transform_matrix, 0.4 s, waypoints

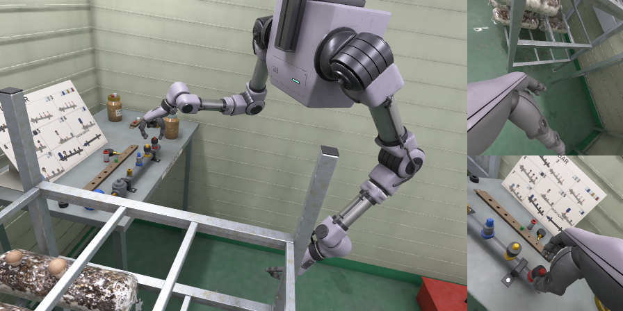R 409 -411 978, 0 0 -100, 94 -33 0, 44, tips 15 17 124, 23 76 125, 5 76 125, -11 41 63, -27 38 57. L 49 135 758, 29 -85 -44, -56 -52 64, 96, tips 15 12 123, 26 -105 124, 5 -106 125, -16 -106 122, -40 -102 103. Base. Camera 547 743 1546, -36 -80 -48, -93 34 13
right matrix: 0.332 0.943 0.000 0.409 0.943 -0.332 0.004 -0.411 0.003 -0.001 -1.000 0.978; gripper: 0.044; thumb: 0.015 0.017 0.124; index: 0.023 0.076 0.125; middle: 0.005 0.076 0.125; ring: -0.011 0.041 0.063; little: -0.027 0.038 0.057
left matrix: 0.777 -0.560 0.288 0.049 -0.063 -0.524 -0.849 0.135 0.627 0.641 -0.443 0.758; gripper: 0.096; thumb: 0.015 0.012 0.123; index: 0.026 -0.105 0.124; middle: 0.005 -0.106 0.125; ring: -0.016 -0.106 0.122; little: -0.040 -0.102 0.103
base: 0.000 0.000 0.000

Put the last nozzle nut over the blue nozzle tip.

right matrix: 0.286 0.958 0.005 0.547 0.958 -0.286 -0.005 -0.386 -0.004 0.006 -1.000 0.976; ring: -0.011 0.040 0.066; little: -0.027 0.038 0.060
left matrix: 0.776 -0.561 0.288 0.049 -0.063 -0.525 -0.849 0.136 0.627 0.641 -0.443 0.758
